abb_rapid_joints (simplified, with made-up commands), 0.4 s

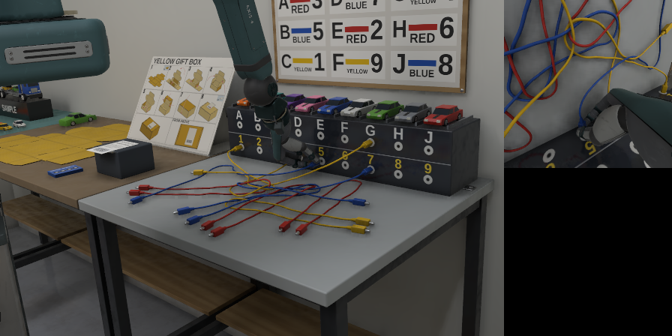R joints -21 76 86 -15 -117, 647 183 37, 81 -26 -52, -23 67 -70, 0, tips 17 39 124, 15 60 126, 7 45 62. Torso joints 809. Base. Camera -28 -909 407, 41 87 -28, 89 -44 -7
MoveAbsJ [-20.8,76.1,85.7,-14.9,-117.4], v10, fine, tool0;
g_MoveTo 0.0;
Set_thumb [16.5,38.6,124.3];
Set_index [15.4,60.4,125.8];
Set_middle [6.7,45.3,62.3];
Set_torso [809.0];
Set_base [0.0,0.0,0.0];

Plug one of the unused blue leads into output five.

MoveAbsJ [-20.7,76.6,83.3,-12.4,-118.0], v30, fine, tool0;
Set_thumb [16.1,49.6,120.7];
Set_index [17.7,47.2,121.0];
Set_middle [6.6,44.9,62.6];
Set_base [-0.1,0.0,0.0];
